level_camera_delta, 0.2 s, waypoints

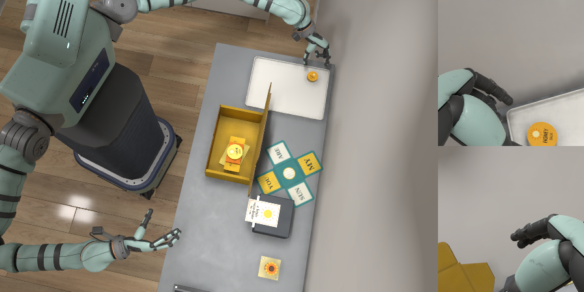R -153 1044 82, 61 13 78, 78 -27 -57, 81, tips 13 -10 103, 18 89 104, 3 90 105. L 338 1214 646, -2 84 -54, -100 0 4, 39, tips 13 -4 104, 13 -75 105, 5 -36 62. Base. Camera 1280, 0 96 27, 100 0 0

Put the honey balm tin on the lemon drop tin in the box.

R500500500t500500500 L499524488500500500494t500496500i500505500m500500500 B500500500
